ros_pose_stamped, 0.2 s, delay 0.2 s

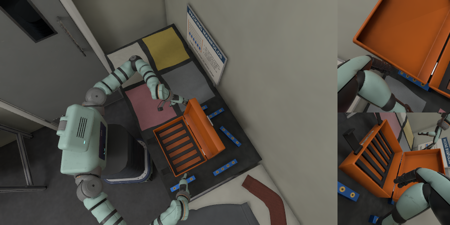R 546 -246 189, 40 1 -92, -7 100 -2, 81, tips 13 -10 103, 18 89 104, 3 90 105. L 527 193 194, 0 0 -100, -100 0 0, 81, tips 13 10 103, 18 -89 104, 3 -89 105. Base. Camera 524 -245 1319, -5 33 -94, 100 -6 -7
right_pose: {position: {x: 0.5459, y: -0.2461, z: 0.1892}, orientation: {x: -0.036, y: 0.978, z: -0.004, w: 0.204}}
right_gripper: {position: 0.0806}
right_thumb: {thumb_x: 0.0127, thumb_y: -0.0104, thumb_z: 0.1033}
right_index: {index_x: 0.0178, index_y: 0.0890, index_z: 0.1043}
right_middle: {middle_x: 0.0034, middle_y: 0.0897, middle_z: 0.1053}
left_pose: {position: {x: 0.5269, y: 0.1927, z: 0.1943}, orientation: {x: 0.708, y: -0.707, z: -0.001, w: 0.001}}
left_gripper: {position: 0.0806}
left_thumb: {thumb_x: 0.0127, thumb_y: 0.0103, thumb_z: 0.1033}
left_index: {index_x: 0.0178, index_y: -0.0890, index_z: 0.1043}
left_middle: {middle_x: 0.0034, middle_y: -0.0895, middle_z: 0.1053}
base: {forward: 0.0000, left: 0.0000, turn_left: 0.000}

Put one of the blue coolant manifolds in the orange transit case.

right_pose: {position: {x: 0.5148, y: -0.2463, z: 0.1724}, orientation: {x: -0.102, y: 0.988, z: 0.008, w: 0.115}}
right_thumb: {thumb_x: 0.0126, thumb_y: -0.0103, thumb_z: 0.1033}
right_middle: {middle_x: 0.0034, middle_y: 0.0896, middle_z: 0.1053}
left_pose: {position: {x: 0.5267, y: 0.1925, z: 0.1941}, orientation: {x: 0.708, y: -0.707, z: 0.000, w: 0.000}}
